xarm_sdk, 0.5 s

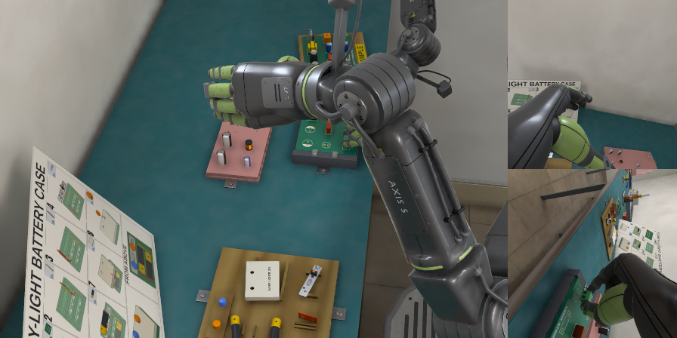R 372 -58 52, 66 1 -75, 0 100 1, 4, tips 15 33 124, 16 60 126, 7 45 63, -10 42 56, -22 41 51. L 467 283 462, 22 -81 -55, -96 -27 1, 96, tips 15 12 123, 21 -106 124, 4 -106 125, -13 -107 122, -28 -104 102. Base. Camera 310 992 1022, 17 -69 -71, -98 -19 -5
right.set_servo_cartesian([371.7, -58.4, 51.8, 179.4, 41.0, 179.8])
right.set_gripper_position(35)
right.move_thumb(14.9, 33.4, 124.4)
right.move_index(15.5, 59.9, 125.6)
right.move_middle(6.8, 44.8, 63.1)
right.move_ring(-10.3, 41.8, 56.4)
right.move_little(-21.8, 41.2, 51.1)
left.set_servo_cartesian([466.9, 282.5, 462.3, 178.9, -56.8, -73.5])
left.set_gripper_position(850)
left.move_thumb(15.0, 12.0, 123.1)
left.move_index(21.1, -105.6, 124.2)
left.move_middle(4.0, -106.2, 125.3)
left.move_ring(-12.6, -106.9, 121.5)
left.move_little(-28.1, -104.4, 102.2)
base.move(0.0, 0.0, 0.0)

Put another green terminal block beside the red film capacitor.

right.set_servo_cartesian([371.9, -58.9, 49.0, 178.3, 40.5, 179.6])
right.set_gripper_position(1)
right.move_thumb(15.7, 42.4, 122.0)
right.move_index(16.6, 51.6, 123.1)
right.move_middle(6.8, 44.8, 62.9)
right.move_ring(-10.1, 43.7, 55.5)
right.move_little(-21.7, 42.1, 51.2)
left.set_servo_cartesian([466.6, 282.4, 462.5, 178.9, -56.7, -73.5])
base.move(0.1, 0.0, 0.0)
